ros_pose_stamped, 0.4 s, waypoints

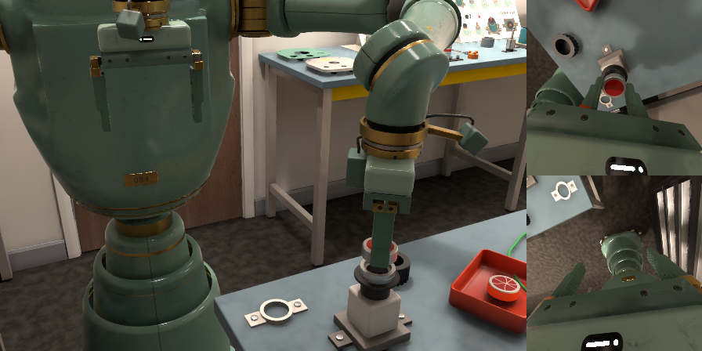R 348 19 239, 0 0 -100, 0 -100 0, 110. L 574 252 130, 0 0 -100, 87 -50 0, 39. Camera 1022 -23 453, -87 26 -42, 28 96 0
right_pose: {position: {x: 0.3484, y: 0.0193, z: 0.2385}, orientation: {x: 1.000, y: 0.000, z: 0.000, w: 0.000}}
right_gripper: {position: 0.1100}
left_pose: {position: {x: 0.5737, y: 0.2520, z: 0.1296}, orientation: {x: -0.866, y: -0.500, z: 0.001, w: 0.001}}
left_gripper: {position: 0.0391}

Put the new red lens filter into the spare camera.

right_pose: {position: {x: 0.3483, y: 0.0194, z: 0.2385}, orientation: {x: 1.000, y: 0.000, z: 0.000, w: 0.000}}
left_pose: {position: {x: 0.5748, y: 0.2523, z: 0.1190}, orientation: {x: -0.844, y: -0.536, z: 0.002, w: 0.001}}
left_gripper: {position: 0.0000}
